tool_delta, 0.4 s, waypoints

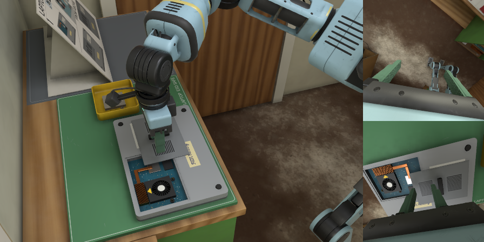R -71 643 597, 0 100 -1, -30 1 96, 38. L 517 516 120, 0 100 0, -58 0 81, 110. Base. Camera 716, -2 70 72, 100 2 0

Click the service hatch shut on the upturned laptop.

R488547499500500500496 L500500500500500500500 B500500500
